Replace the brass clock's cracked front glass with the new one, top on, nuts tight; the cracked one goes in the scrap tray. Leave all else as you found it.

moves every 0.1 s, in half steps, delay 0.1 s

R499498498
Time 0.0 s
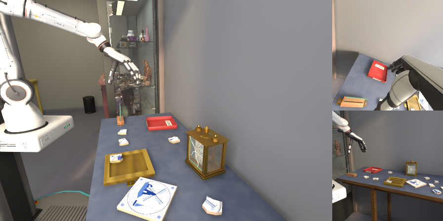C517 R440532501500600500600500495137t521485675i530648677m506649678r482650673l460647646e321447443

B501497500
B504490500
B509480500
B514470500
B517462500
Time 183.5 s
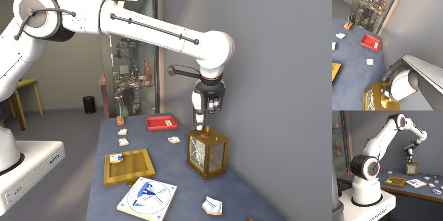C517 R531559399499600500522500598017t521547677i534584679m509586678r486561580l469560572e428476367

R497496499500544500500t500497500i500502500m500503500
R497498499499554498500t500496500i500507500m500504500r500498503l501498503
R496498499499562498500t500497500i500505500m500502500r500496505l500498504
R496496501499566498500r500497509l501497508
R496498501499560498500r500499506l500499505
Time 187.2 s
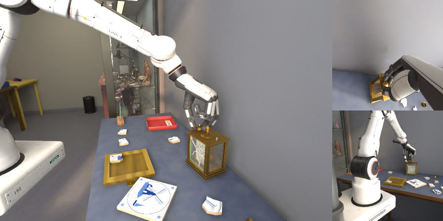C517 R530559400500600500598500482015t521548677i534585678m509584678r486557593l469556584e403458378

R497498499500462500500t501509497m500496498r500500496
R497498499503460501500t501510497i499493498r500500496l501501496
R497496497503458501500r500500496
R499496496502460499500t501509498r500501496l501501497
R497498499502462499500r500501496l500501497
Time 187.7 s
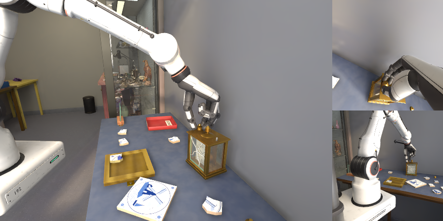C517 R530559400500600499597501522014t521549676i534584678m509584677r486557586l470557578e404457374

R497498499503460501500
R497498499503456501500r499501496l500501497
R499498498504454501500
R497496499504450499500r499501497l500501497
R497496499502444499500
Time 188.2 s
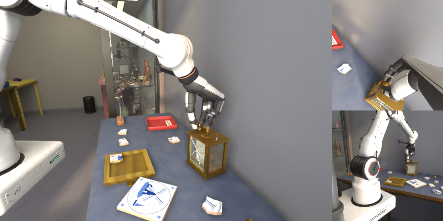C517 R531559400500600499579500561014t521549677i534583678m509584677r486559581l469559574e410461371

R499498498503438501500t502510497r500502498
R499498498503436501500
R499498498503440501500
R497496499501446502500
R497496499501456502500
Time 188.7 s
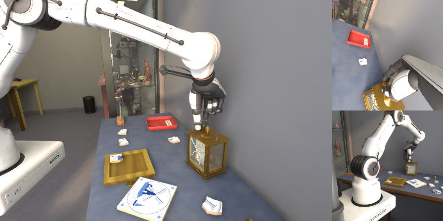C517 R531559400500600500534500594014t521549677i534583678m509584677r486560579l469559572e423471368

R497498499501466502500
R497498499501482502500
hold
R497496499500498500500t501508498i499496499m500498499r499501499
hold
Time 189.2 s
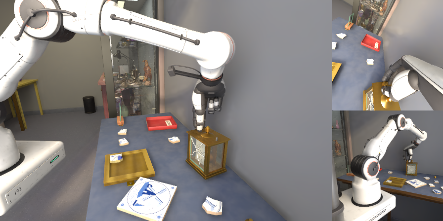C517 R531559400500600500518500598014t521549677i534583678m509584677r486560579l469559572e428476367

hold
R497498499500502500500t501507498r500501500
R497496499500506500500t501503499i499498499m500499499
R497496499500514500500t500499500i500501500m500501500r500499500
R497496499500526500500t500499500i500501500r500499500
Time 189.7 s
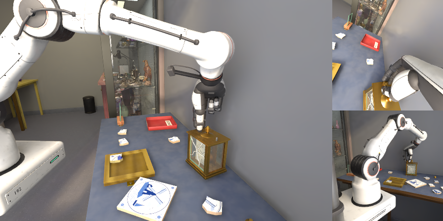C517 R531559400500600500521500598015t521548677i534584678m509585677r486561579l469560572e428476367

R496496499500540500500t500498500i500502500m500502500
R496496499499552498500t500498500i500502500m500502500
R497496499499562498500t501496500i500504500m500504500
R497498499499566498500i500505500r500498506l501498505
R496498501499562498500r500498505l500498504
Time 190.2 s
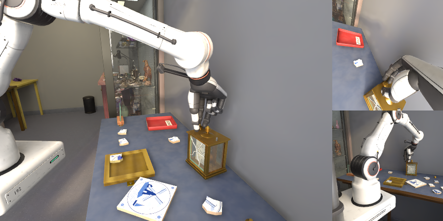C517 R531559399499600500562501578023t521544677i534588679m509588678r486560580l469559572e417466369

R496498501497558499500r500498510l501497508
R497498499497552497500i499500500r500499507l500499505
R497498499497546497500r500499506l500500504
R497498499497542499500r500500503l501500502
R498498501497540499500r500500503l501500502
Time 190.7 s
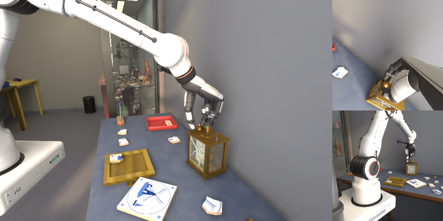C517 R531559400499600501593501538026t522543677i533590678m509590678r486557591l469557581e407459372

R498498501497540499500l501500502
R498496501497540499500l500500502
R498498501497540499500l500499502
R497498499497542499500
R497498499497542499500
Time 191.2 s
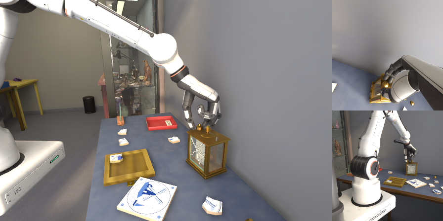C517 R530559400499600501600501501026t522543677i533590678m509590678r486557594l469556584e403457376

R499498498497538499500l501500500
R499498498496532499500
R500498500496518499500
R499498498498506501500
hold
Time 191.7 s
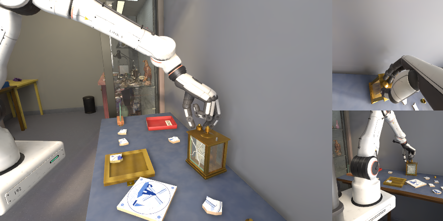C517 R531559400500600500596500473026t522543677i533590678m509590678r486557594l470556584e404458379

hold
R497498499t500502500i500497500m500499500
R497500499500498500500t500505500i500494500m500496500
Ri500494499
R497498499t500505500i500493499m500496500
R497496499500498500500t499500500i500499500m500495500
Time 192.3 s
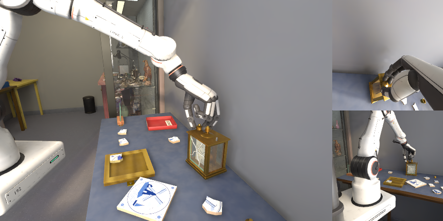C517 R531559400500600500597501474017t522547677i534585678m509586678r486557594l470556584e404458379

R497496499500496500500
R497498499500486500500t500502499i500498499m500501500
R497498499500474500500t500506499i500496499m500499499r500500499l500500499
R497498497502466499500t501509497i499495498m500497498r500500496l500500496
R497498497502462499500t501509498i499495499m500496498l501501496
